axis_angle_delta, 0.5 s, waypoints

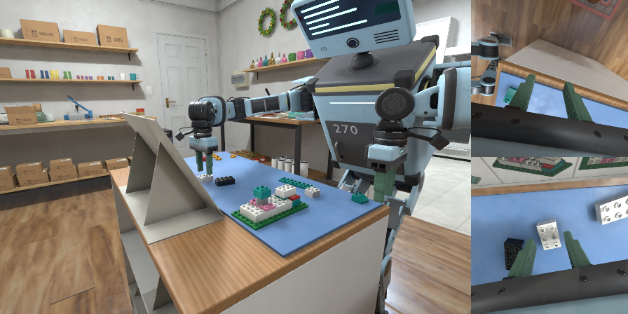R 600 -311 52, 0 0 -100, 9 -100 0, 45. L 419 212 74, -1 0 -100, 100 5 -1, 46. Base. Camera 1013 414 304, -59 -77 -24, -79 61 -2

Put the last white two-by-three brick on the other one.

right position: -0.1 0.1 -2.2; rotation: -0.14 -0.01 0.99 1.0
left position: 0.0 0.0 0.0
base: 0.0 0.0 0.0
